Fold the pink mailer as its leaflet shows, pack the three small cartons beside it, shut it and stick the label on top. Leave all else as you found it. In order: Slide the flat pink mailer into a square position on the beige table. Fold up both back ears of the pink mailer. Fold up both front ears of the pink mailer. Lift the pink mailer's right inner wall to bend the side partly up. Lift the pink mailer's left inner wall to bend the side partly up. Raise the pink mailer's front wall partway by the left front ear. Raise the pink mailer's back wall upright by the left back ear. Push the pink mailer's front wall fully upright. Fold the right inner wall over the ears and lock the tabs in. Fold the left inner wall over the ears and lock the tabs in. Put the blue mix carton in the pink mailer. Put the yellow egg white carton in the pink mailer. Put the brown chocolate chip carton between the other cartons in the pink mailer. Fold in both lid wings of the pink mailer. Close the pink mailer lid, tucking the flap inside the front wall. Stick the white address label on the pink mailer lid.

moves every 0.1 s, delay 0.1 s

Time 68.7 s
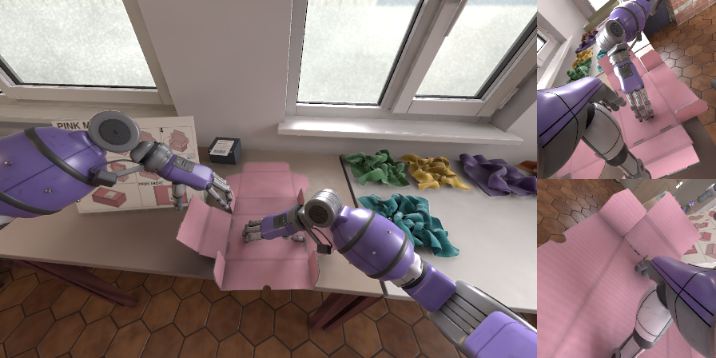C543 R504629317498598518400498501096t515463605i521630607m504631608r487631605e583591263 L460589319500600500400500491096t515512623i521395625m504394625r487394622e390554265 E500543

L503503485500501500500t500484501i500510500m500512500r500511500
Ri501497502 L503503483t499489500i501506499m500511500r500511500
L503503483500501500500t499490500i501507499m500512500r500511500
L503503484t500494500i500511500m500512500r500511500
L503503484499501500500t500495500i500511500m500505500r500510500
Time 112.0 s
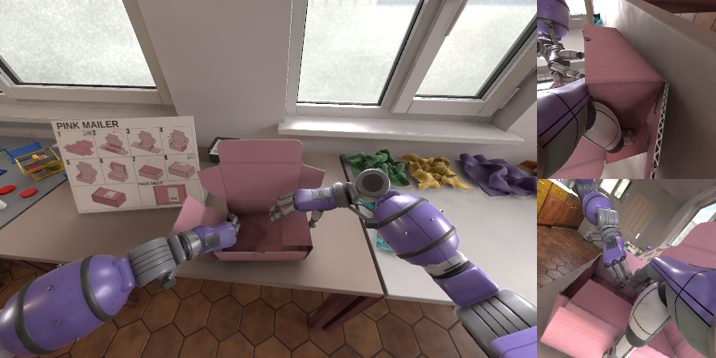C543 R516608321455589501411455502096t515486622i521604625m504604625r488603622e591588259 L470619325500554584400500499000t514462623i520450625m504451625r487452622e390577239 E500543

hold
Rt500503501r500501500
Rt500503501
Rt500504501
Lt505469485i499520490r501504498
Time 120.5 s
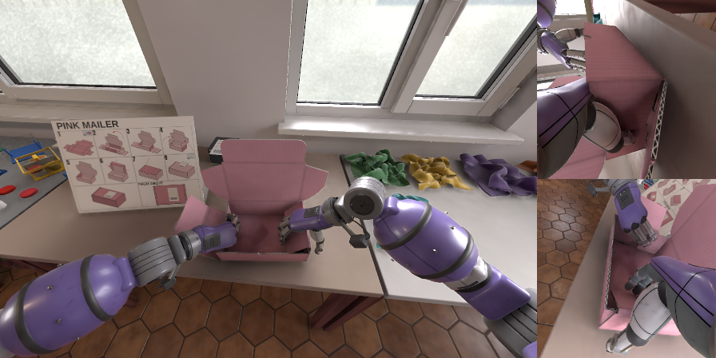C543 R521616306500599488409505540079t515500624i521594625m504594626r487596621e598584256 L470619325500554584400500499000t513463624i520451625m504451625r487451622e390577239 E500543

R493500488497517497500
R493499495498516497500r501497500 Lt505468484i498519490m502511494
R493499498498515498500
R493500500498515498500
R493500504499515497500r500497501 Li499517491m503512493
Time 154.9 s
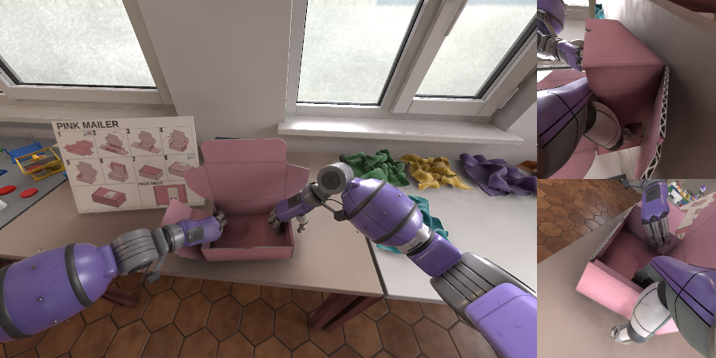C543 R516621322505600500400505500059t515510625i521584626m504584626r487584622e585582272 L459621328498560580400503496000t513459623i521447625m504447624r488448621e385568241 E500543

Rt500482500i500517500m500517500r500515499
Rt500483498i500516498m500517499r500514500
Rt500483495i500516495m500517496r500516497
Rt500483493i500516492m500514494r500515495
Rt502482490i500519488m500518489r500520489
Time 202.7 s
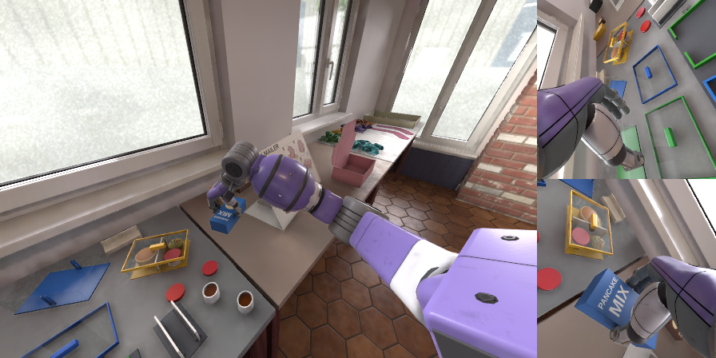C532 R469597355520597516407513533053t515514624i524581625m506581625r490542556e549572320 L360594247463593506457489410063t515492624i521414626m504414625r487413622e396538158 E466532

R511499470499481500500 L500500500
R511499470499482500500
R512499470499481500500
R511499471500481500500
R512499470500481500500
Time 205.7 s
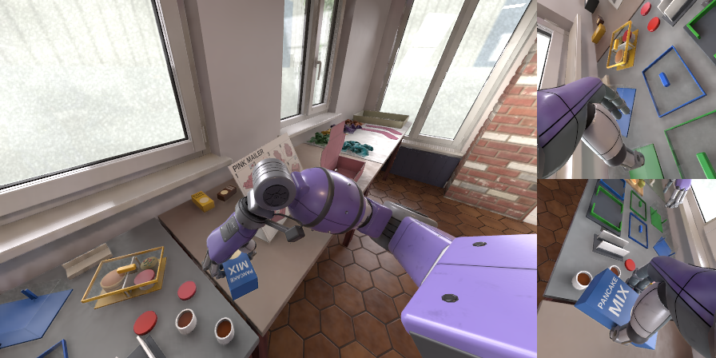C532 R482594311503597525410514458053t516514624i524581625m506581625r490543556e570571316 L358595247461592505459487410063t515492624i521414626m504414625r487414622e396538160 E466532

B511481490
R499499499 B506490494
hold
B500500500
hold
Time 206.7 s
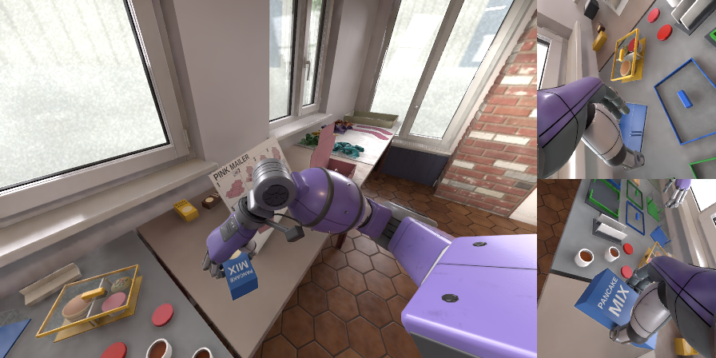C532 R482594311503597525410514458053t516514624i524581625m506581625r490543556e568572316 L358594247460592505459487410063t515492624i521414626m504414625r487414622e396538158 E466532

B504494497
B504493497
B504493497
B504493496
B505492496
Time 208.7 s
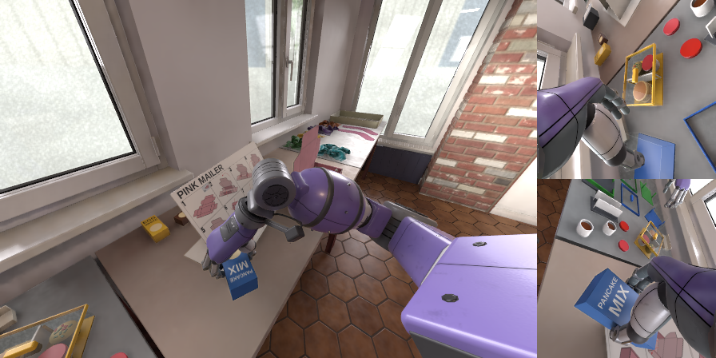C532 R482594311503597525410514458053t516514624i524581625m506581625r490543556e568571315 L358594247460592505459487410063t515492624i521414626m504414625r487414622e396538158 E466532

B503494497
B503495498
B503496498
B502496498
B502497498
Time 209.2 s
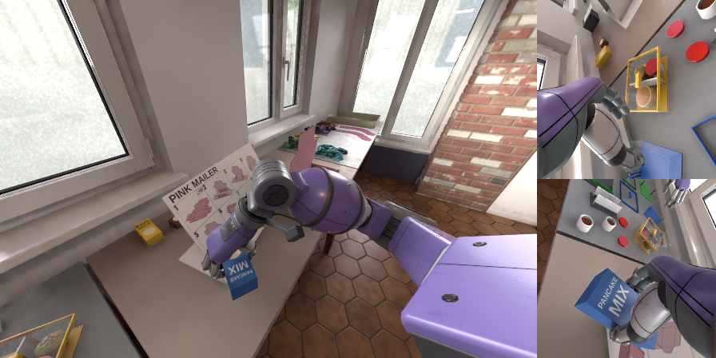C532 R482594311503597525410514458053t516514624i524581625m506581625r490543556e568572316 L358594247460592505459487410063t515492624i521414626m504414625r487414622e395539158 E466532

B502498499
hold
B500499500
hold
hold
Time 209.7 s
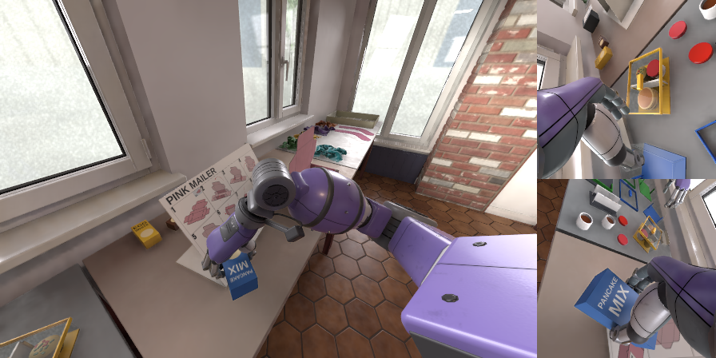C532 R482594311503597525410514458053t516514624i524581625m506581625r490543556e568571316 L358595247461592505459487410063t515492624i521414626m504414625r487414622e396538158 E466532

hold
hold
hold
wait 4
Rt499511499
hold
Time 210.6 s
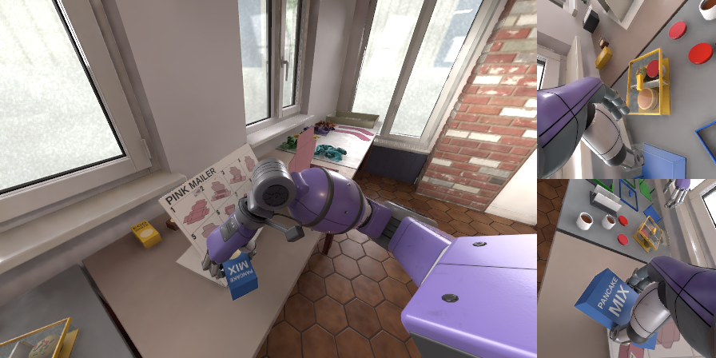C532 R482594311503597525410514458053t516514624i524581625m506581625r490543556e568572316 L358595247460592505459487410063t515492624i521414626m504414625r487414622e396538158 E466532

hold
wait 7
Rt501512499
Lt500504500i500496500m500498500r500504499
Lt500510501i501491501m501492501r500520493
Lt500516499i502484499m502485500r501541473
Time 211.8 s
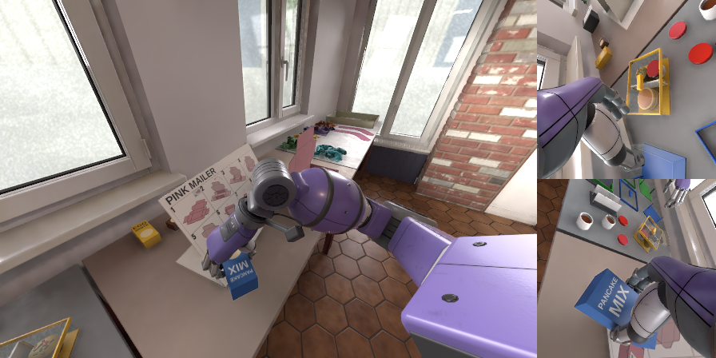C532 R482594311503597525410514458053t515514624i524581625m506581625r490543556e568572316 L358595247460592505459487410067t515494624i521412626m504413626r488416621e396538158 E466532

Lt500516498i502485498m502483499r502539455
Lr501522455
Lr501506473
Lr501501490
Lr501500497
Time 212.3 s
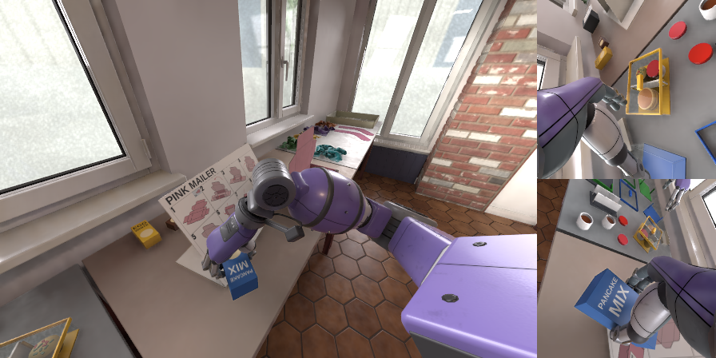C532 R482594311503597525410514458053t515514624i524581625m506581625r490543556e568572316 L358595247460592505459487410096t515512623i523395624m506394625r490460568e396538158 E466532

hold
Lr500500499
hold
B500496502
B501490505
B501484507
B501479509
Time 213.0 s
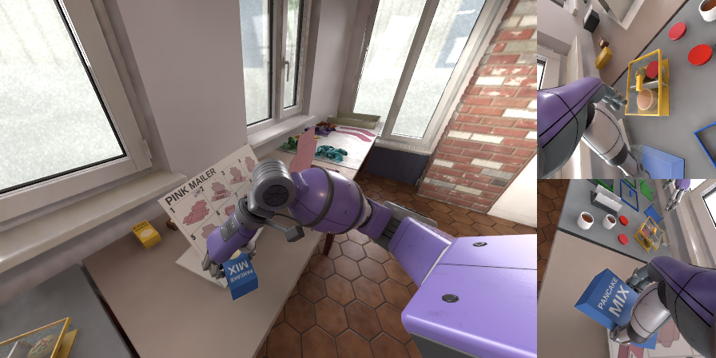C532 R482594311503597525410514458053t515514624i524581625m506581625r490543556e568572315 L358595247461592505459487410096t515512623i523395624m506394625r490460566e395539158 E466532

B502475512
B503471514
B503468515
B502465516
B502464517
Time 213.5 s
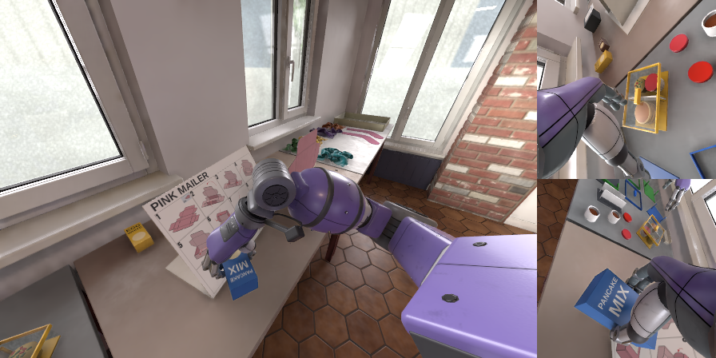C532 R482594311503597525410514458053t515514624i524581625m506581625r490543556e568572314 L358595247461592505459487410096t515512623i523395624m506394625r490460566e394538158 E466532

B503464517
B503466516
B503468515
B502471514
Rt502511499 B502475512
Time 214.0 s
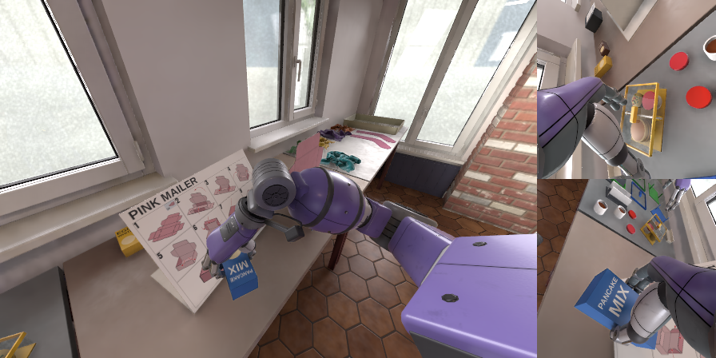C532 R482594311503597525410514458053t515514624i524581625m506581625r490543556e567571314 L358594247460592505459487410096t515512623i523395624m506394625r490460566e394538157 E466532

B502479510
B501484508
B500490505
B500495501
B504495494
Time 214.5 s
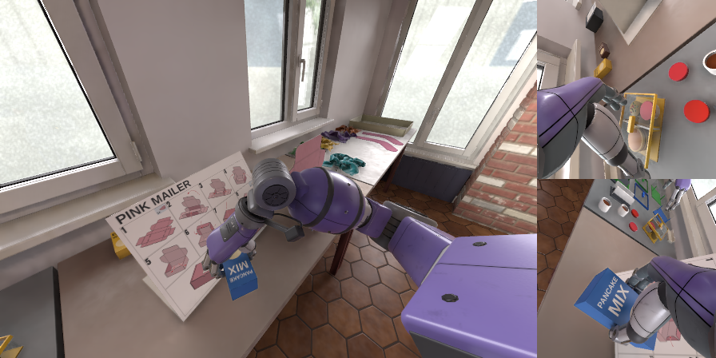C532 R482594311503597525410514458053t517514625i524581625m506581625r490543556e568572316 L358594247460592505459487410096t515512623i523395624m506394625r490460566e395538158 E466532

B512490481
Rt499512499 B520481467
B527474455
B531469447
B532467445
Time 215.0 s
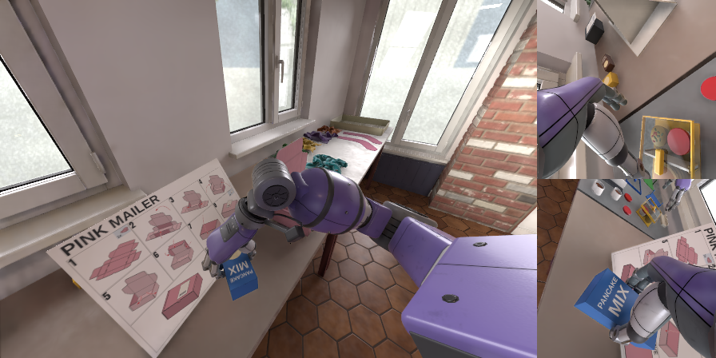C532 R482594311503597525410514458053t516514625i524581625m506581625r490543556e566571314 L358595247461592505459487410096t515512623i523395624m506394625r490460566e396538153 E466532

B531468446
B528472452
B522477461
B514485474
B506494488
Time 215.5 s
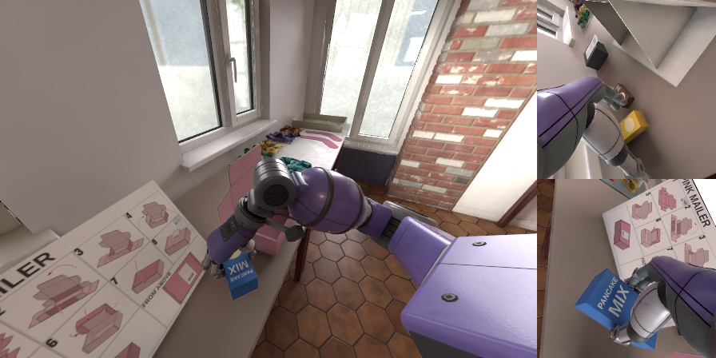C532 R482594311503597524410513458053t516514625i524581625m506581625r490543556e568571315 L358594246460592504459486410096t515512623i523395624m506394625r490460566e395538157 E466532

hold
hold
hold
hold
hold
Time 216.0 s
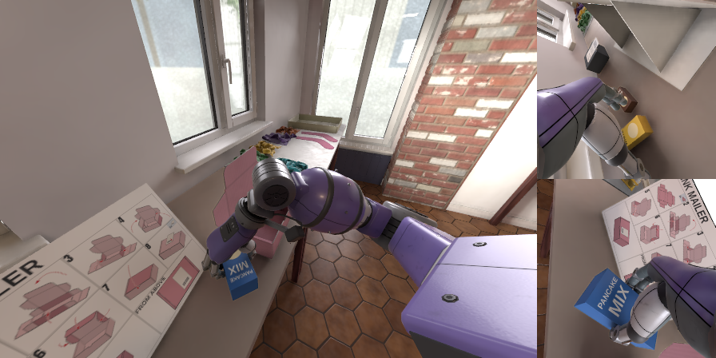C532 R482594311503597525410514458053t516514625i524581625m506581625r490543556e568572316 L358595247460592505459487410096t515512623i523395624m506394625r490460566e396538158 E466532

hold
hold
hold
hold
hold
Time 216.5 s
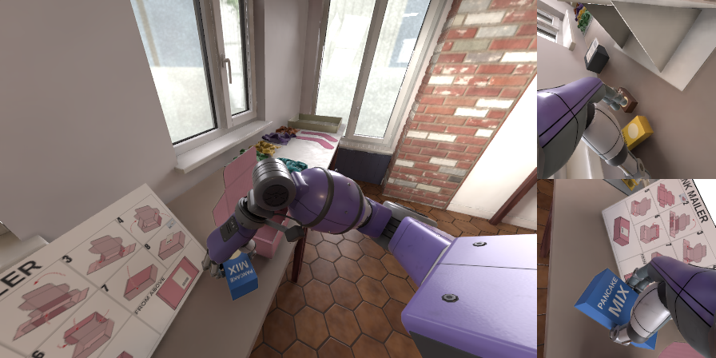C532 R482594311503597525410514458053t516514625i524581625m506581625r490543556e568572316 L358595247460592505459487410096t515512623i523395624m506394625r490460566e396538158 E466532

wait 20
L493506514t500495501i500502501m500502500
L485512528500501500500t500488501i500511501m500508500
L482516533t500484501i500516501m500513500
L482517531t500487500m500513500
L483521528t500494500i500504499m500506500
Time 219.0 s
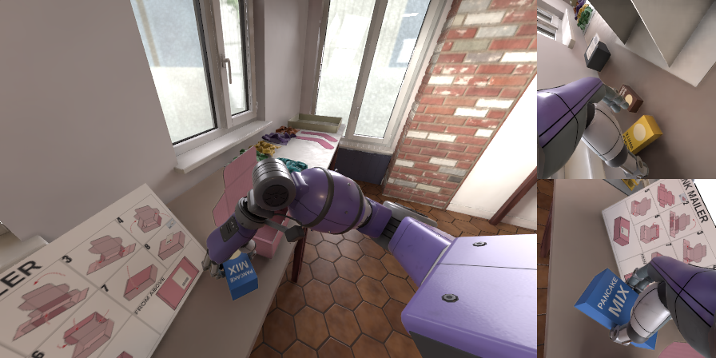C532 R482594311503597525410514458053t516514625i524581625m506581625r490543556e568571315 L353599256461592505458487410082t515501624i523406626m506402625r490460566e392549168 E466532

L483524525500501501500t500497500i500503500m500505500
L484528521t500495500m500502500
L485530516t500499500m501504500
L491519509
hold
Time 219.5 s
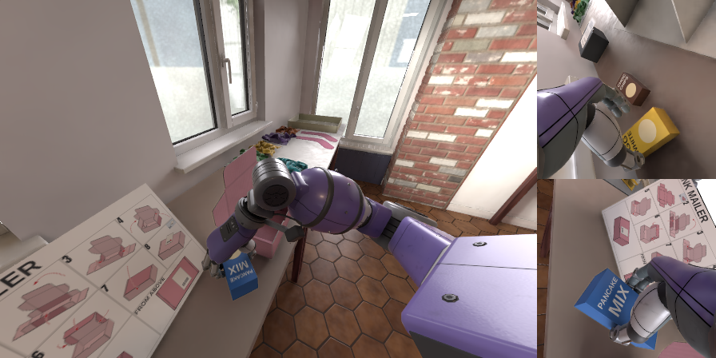C532 R482594311503597525410514458053t516514625i524581625m506581625r490543556e568571315 L344613269461592505457487411065t515492624i523412625m506411625r490460566e391561186 E466532

L500500499
L500500499500501500500
hold
hold
hold
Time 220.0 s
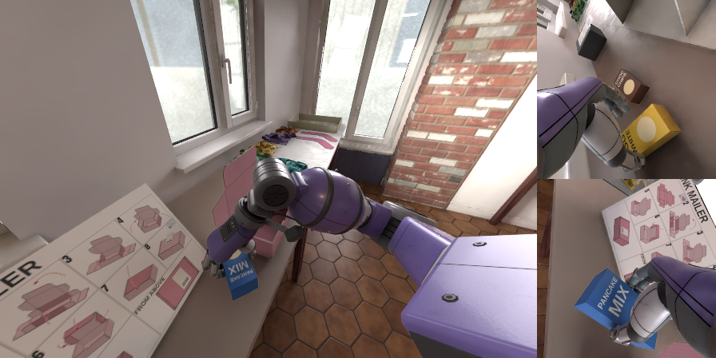C532 R482594311503597525410514458053t516514625i524581625m506581625r490543556e568572316 L343614270461592506456487411065t515493624i523413625m507413625r490460566e391562187 E466532

hold
hold
R500499499 L499499499
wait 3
L496513501500499500500
L492526503
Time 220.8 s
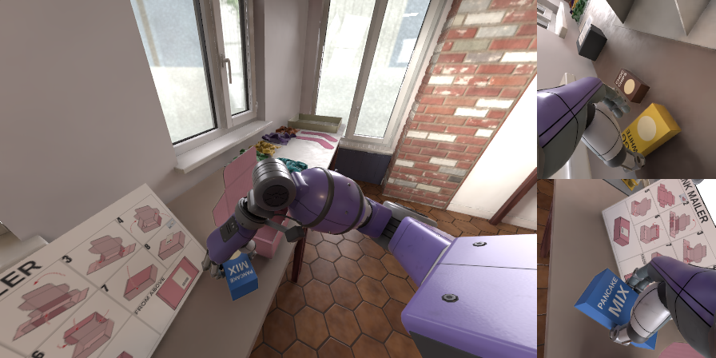C532 R482594311503597525410514458053t516514625i524581625m506581625r490543556e568572316 L343614269461592506456487411066t515493624i523413625m507413625r490460566e391562187 E466532

L493529503
L496524502
L499513501
hold
hold
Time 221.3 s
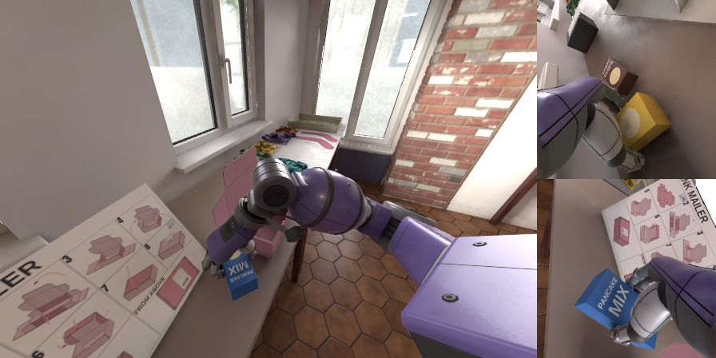C532 R482594311503597525410514458053t516514625i524581625m506581625r490543556e568572316 L340626271461592505457487411065t515493624i523413625m507413625r490460566e392567192 E466532

hold
Rt499512498 Lt500494500i500505500m500505500
hold
Li500505500m500505500
Lt500495500i500505500m500505500
Lt500496500i500505500m500505500
Lt500496500i500505500m500505500
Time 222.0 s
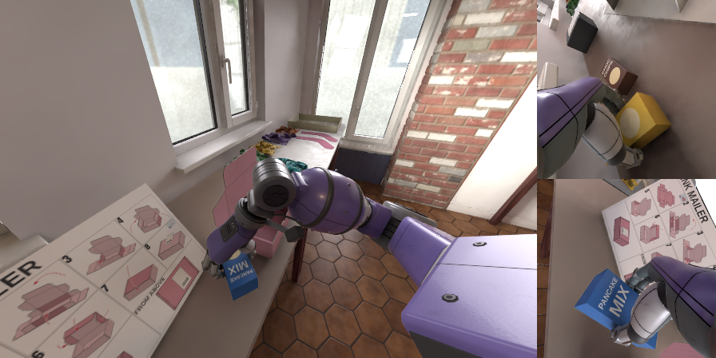C532 R482594311503597525410514458053t515514624i524581625m506581625r490543556e568572316 L340626270461592505457487411053t515487624i523419625m507419625r490460566e392567192 E466532

Lt500501500i501500500m499500500
Lt500495500i500501500m500501500
Lt501490499i500503499m500503499r500500497
Lt501488499i499505499m500505499
Li500506500r500500497
Lt500489499i500507500m499507499r500500497
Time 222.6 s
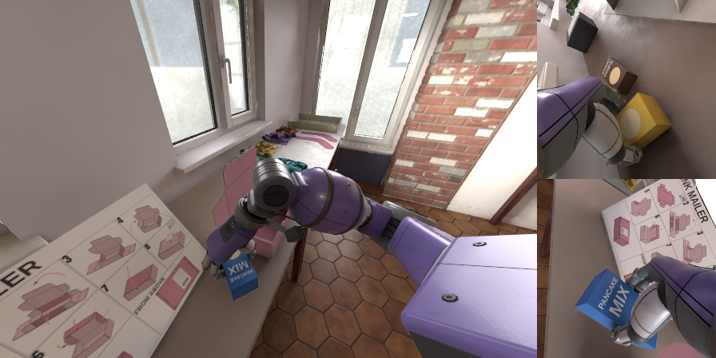C532 R482594311503597525410514458053t515514624i524581625m506581625r490543556e568572316 L340626270461592505457487411047t515484624i524421625m507421625r490460564e392567192 E466532

hold
Rt501511499 Li499507499r500500497
Lm500506499r500499497
hold
Lr500499497
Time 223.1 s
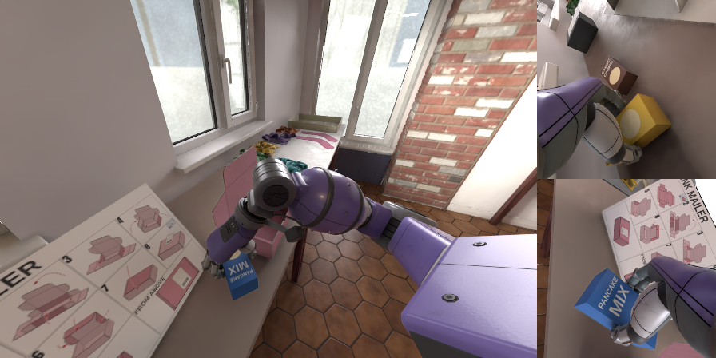C532 R482594311503597525410514458053t515514624i524581625m506581625r490543556e568572316 L340626270461592505457487411045t515484624i523423625m506423625r490459559e392567192 E466532

L501494499
L503484498e496490492
L507472492t501489498r500499499
L513464483500501500500
L518462474501502500500
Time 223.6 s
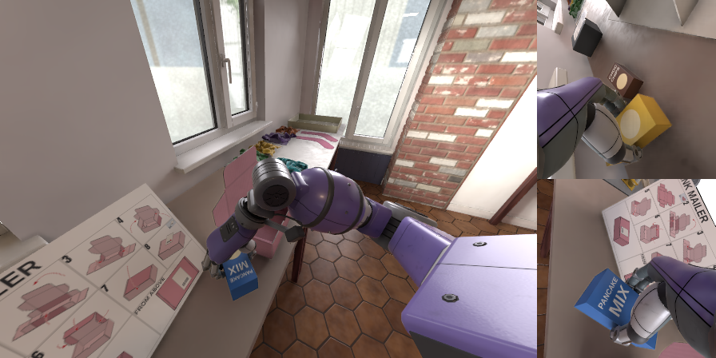C532 R482594311503597525410514458053t515514624i524581625m506581625r490543556e568571315 L343618268460592505457486411045t515483624i523423625m506423625r490458556e391563188 E466532

L521467468500502499500
L523474463500502499500
L524482461500502499500
L525487458500502500500
L525491457500503500500
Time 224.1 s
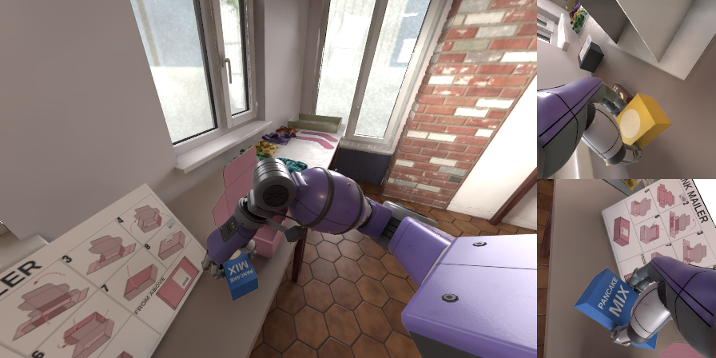C532 R482594311503597524410514458053t515514624i524581625m506581625r490543556e568572316 L355603249461592507454487412045t515483624i523423625m506423625r490458556e393548165 E466532

L525494457
L525494456500502499500e522449474
L525494455500502499500e526457475
L524494457500502499500
L525494455500502499500
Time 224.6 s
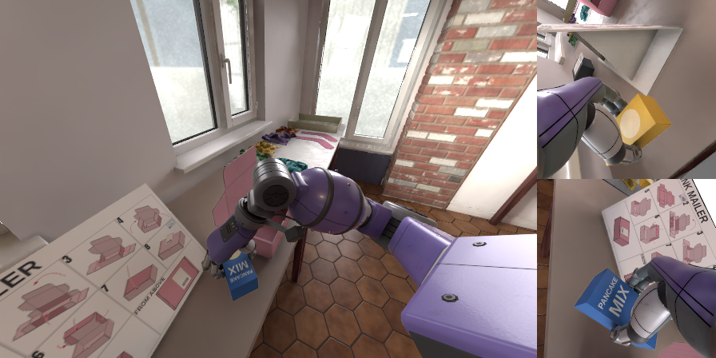C532 R482594311503597524410514458053t515514624i524581625m506581625r490543556e568572316 L370600224461592509450487414045t515483624i523423625m506423625r490458556e408517145 E466532

L525493456500502500500
L519495467t499489499r500499500
L509498485
hold
hold
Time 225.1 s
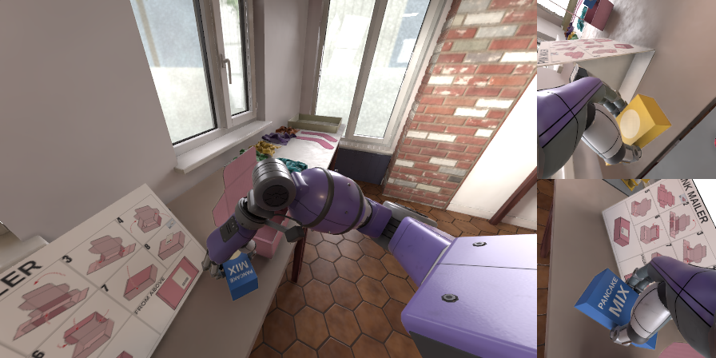C532 R482594311503597525410514458053t515514624i524581625m506581625r490543556e568572316 L378597210461591510449487415045t514483624i523423625m506423625r490457556e419510137 E466532

hold
hold
B500498501
B500496503
B500493504
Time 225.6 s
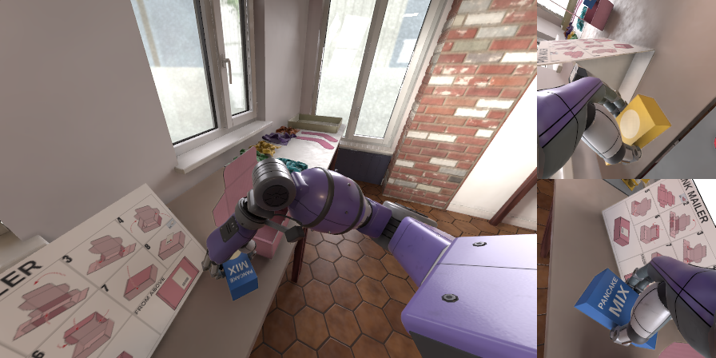C532 R482594311503597525410514458053t515514624i524581625m506581625r490543556e568572316 L378598210461592510448487415044t514483624i523423625m506423625r490457556e419510137 E466532

B500490505
Rt502512499 B500488506
B500486507
B501484508
Lt501490499 B501482509
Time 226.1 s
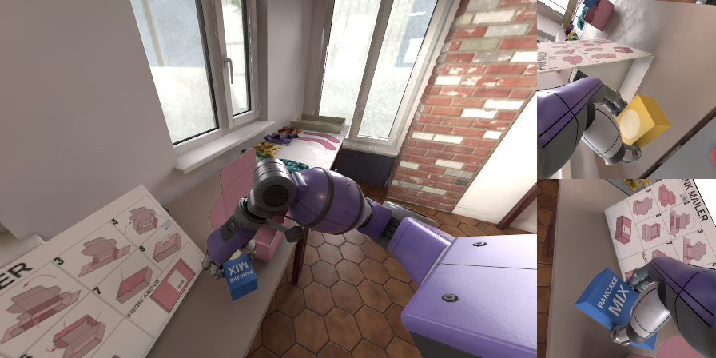C532 R482594311503597525410514458053t517514624i524581625m506581625r490543556e568572315 L377598210461592510448487415044t514483624i523423625m506423625r490457556e418510137 E466532

B500480510
B500478512
Rt499511499 B501476513
B501474513
L500500500 B501473514
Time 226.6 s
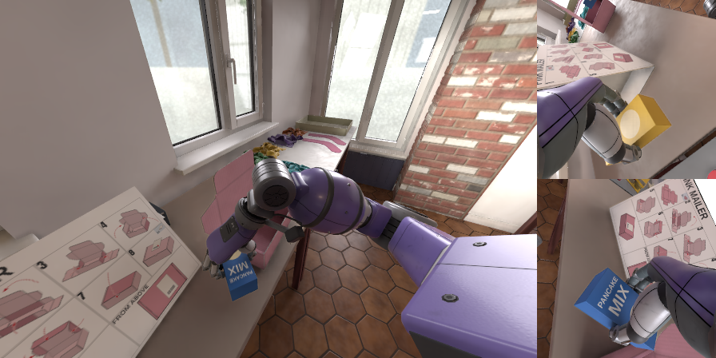C532 R482594311503597525410514458053t516514624i524581625m506581625r490543556e567572315 L377598210461592510448487415045t514483624i523423625m506423625r490457556e417511137 E466532

B501471516
B501469517
B501467517
B501465517
B501464518
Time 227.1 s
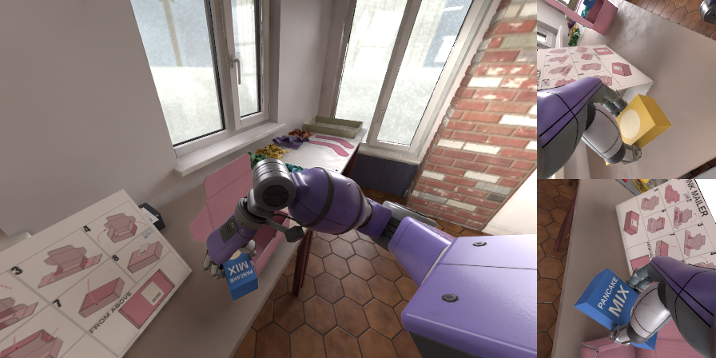C532 R482594311503597525410514458053t516514624i524581625m506581625r490543556e568572314 L378598210461592510448487415045t514483624i523423625m506423625r490457556e417511137 E466532

B501464519
B502464519
B502462520
B502461520
B501460521
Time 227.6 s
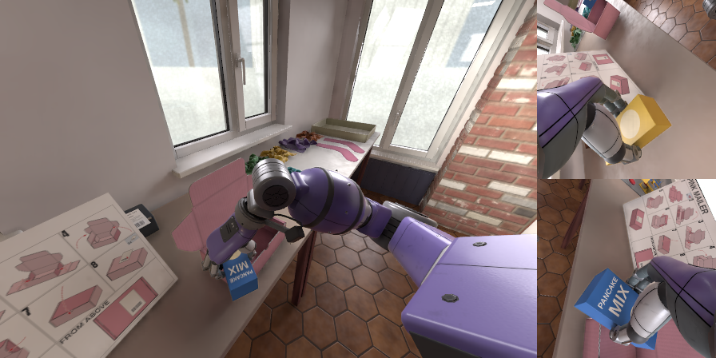C532 R482594311503597525410514458053t516514624i524581625m506581625r490543556e568572314 L378598210461592510448487415045t514483624i523423625m506423625r490457556e417511137 E466532

B501460521
B501460521
B502460521
B502460521
B502460520
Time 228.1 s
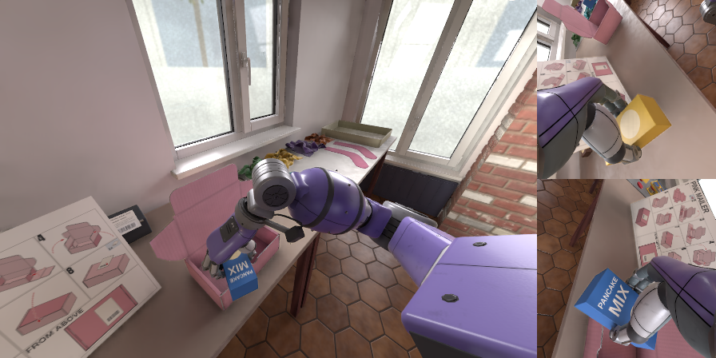C532 R482594311503597525410514458053t516514624i524581625m506581625r490543556e567572314 L377598210461592510448487415045t514483624i523423625m506423625r490457556e416511137 E466532

Lt502489499 B501459521
B501461521
B501461521
B502462520
B502463519
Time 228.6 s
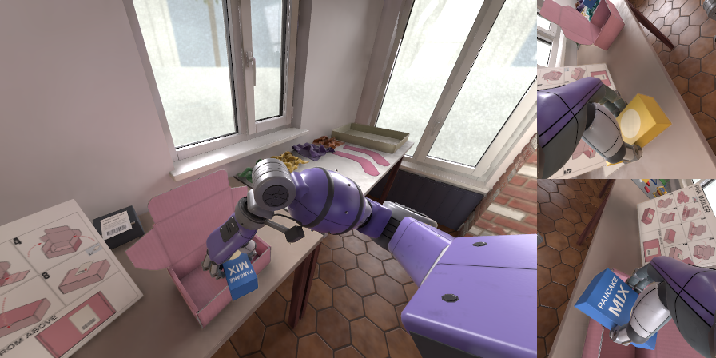C532 R482594311503597525410514458053t516514624i524581625m506581625r490543556e567572314 L377598210461592510448487415044t516483625i523423625m506423625r490457556e417511137 E466532

Lt500489498i500505500 B501463519
B501464518
B501465518
B501467518
B501469517
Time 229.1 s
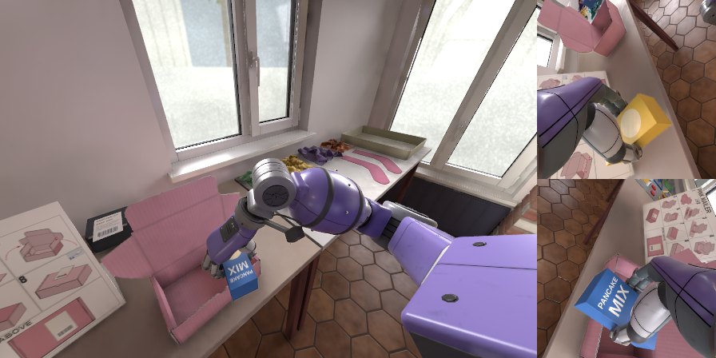C532 R482594311503597525410514458053t516514624i524581625m506581625r490543556e567572314 L377598210461592510448487415044t516483624i524423626m506423625r490457556e417511137 E466532

B501470516
B501471514
B501473514
Lt499490499i500506499 B501475513
B501477512
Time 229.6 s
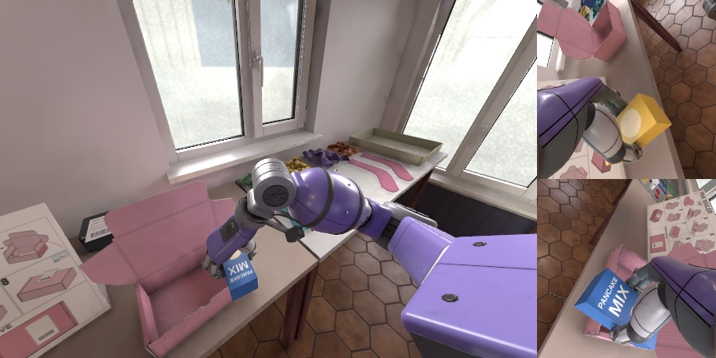C532 R482594311503597525410514458053t516514624i524581625m506581625r490543556e567572314 L377598210461592509448487415044t516483624i524423626m506423625r490457556e417511137 E466532

B501479511
B500481510
B500482509
B500485508
B500487507
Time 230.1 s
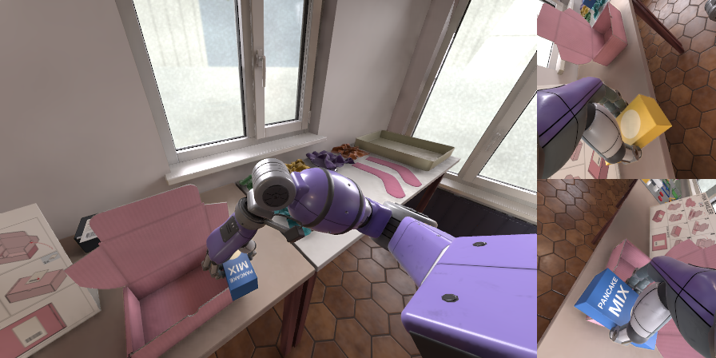C532 R482594311503597525410514458053t516514624i524581625m506581625r490543556e568572315 L377598210461592509448487415044t514483625i524424626m506423625r490457556e418511137 E466532

B500489506
B501492504
B501494503
hold
hold
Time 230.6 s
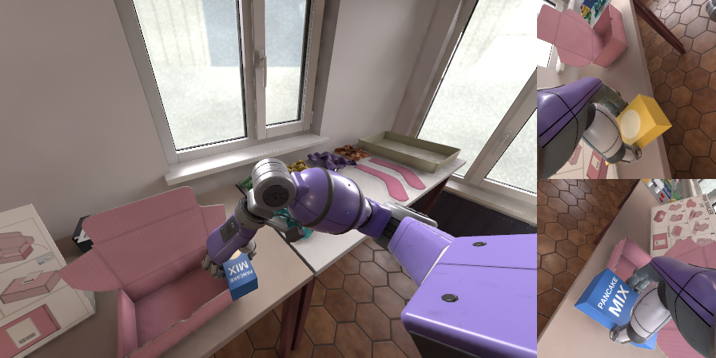C532 R482594311503597525410514458053t516514624i524581625m506581625r490543556e568572315 L377598210461592509448487415044t514483625i524424626m506423625r490457556e419510137 E466532

hold
hold
hold
R498500501 L500499504t501489498
R488503502500498500500 L499499522500503500500
